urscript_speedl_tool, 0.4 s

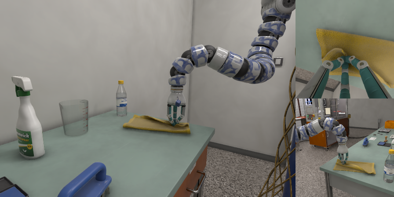R 134 274 788, -2 100 -1, -82 -1 57, 0, tips 0 -4 148, 5 5 149, -6 5 148. Camera 1156, 0 19 98, 100 0 0

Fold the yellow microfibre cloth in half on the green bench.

speedl(in_tool([-0.091, -0.010, -0.073, -0.10, 0.11, 0.00]), a=5)
rq_move(226)
set_thumb([0.000, 0.000, 0.000])
set_index([0.000, 0.000, 0.000])
set_middle([0.000, 0.000, 0.000])
